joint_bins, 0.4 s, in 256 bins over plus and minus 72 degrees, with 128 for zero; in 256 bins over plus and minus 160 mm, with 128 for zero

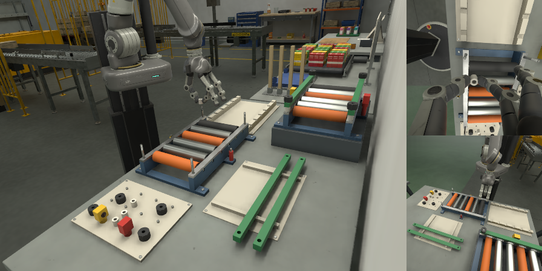R joints -32 11 11 141 -15 28 11, 321 226 169, 6 2 -100, 86 51 6, 13, tips 0 -20 176, 30 94 176, 0 16 178, -30 94 176. Torso joints 874. Base. Camera 1299 -231 538, -81 38 -45, 46 89 -8

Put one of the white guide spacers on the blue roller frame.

119 125 131 131 127 128 141 0 128 128 128 128 128 128 128 128 128 128 128 128 128 128 128 128
